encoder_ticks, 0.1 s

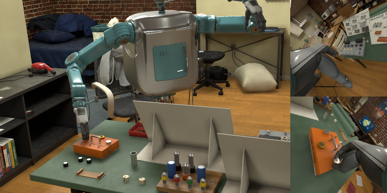R joints -44 46 32 107 49 -40 10, 276 -546 61, 0 0 -100, 96 -27 0, 17, tips 15 31 124, 24 64 125, 7 63 125. L joints 82 58 -28 119 76 -115 45, 415 315 492, 0 0 -100, -100 0 0, 96, tips 15 12 123, 21 -106 124, 4 -106 125. Torso joints 388. Base. Camera 1996 -953 807, -88 37 -31, 41 91 -6
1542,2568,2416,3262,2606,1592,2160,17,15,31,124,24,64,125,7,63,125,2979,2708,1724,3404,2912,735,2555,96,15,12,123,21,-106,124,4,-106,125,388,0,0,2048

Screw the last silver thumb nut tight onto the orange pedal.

1675,2427,2406,3331,2315,1384,2439,2,18,40,122,23,59,124,6,58,123,2978,2708,1723,3403,2911,736,2555,96,15,12,123,21,-106,124,4,-106,125,388,0,0,2048
